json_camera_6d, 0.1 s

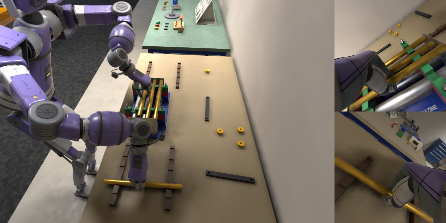R -92 275 817, 0 73 68, -8 68 -73, 6, tips 15 31 124, 16 60 125, 6 44 72, -10 40 64. L -115 -79 1062, 0 73 69, -100 -6 6, 5, tips 15 -33 124, 15 -61 126, 7 -45 63, -10 -43 56. Base. Camera 784, 0 -73 -68
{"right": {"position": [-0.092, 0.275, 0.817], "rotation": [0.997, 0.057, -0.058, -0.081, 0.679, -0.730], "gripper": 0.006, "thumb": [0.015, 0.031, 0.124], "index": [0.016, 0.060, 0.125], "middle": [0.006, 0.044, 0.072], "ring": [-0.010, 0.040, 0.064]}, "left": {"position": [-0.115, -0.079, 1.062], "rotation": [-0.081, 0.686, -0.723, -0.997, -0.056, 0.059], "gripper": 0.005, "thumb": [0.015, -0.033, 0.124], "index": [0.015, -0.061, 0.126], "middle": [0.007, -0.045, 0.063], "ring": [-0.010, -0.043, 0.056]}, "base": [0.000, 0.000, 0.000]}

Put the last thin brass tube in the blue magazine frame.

{"right": {"position": [-0.092, 0.272, 0.816], "rotation": [0.997, 0.056, -0.058, -0.081, 0.679, -0.730], "gripper": 0.000, "thumb": [0.017, 0.046, 0.119], "index": [0.018, 0.046, 0.120], "middle": [0.006, 0.044, 0.069], "ring": [-0.010, 0.040, 0.061]}, "left": {"position": [-0.115, -0.079, 1.062], "rotation": [-0.081, 0.686, -0.723, -0.997, -0.055, 0.059], "gripper": 0.000, "thumb": [0.017, -0.048, 0.119], "index": [0.018, -0.046, 0.121], "middle": [0.006, -0.045, 0.062], "ring": [-0.010, -0.043, 0.056]}, "base": [0.000, 0.000, 0.000]}
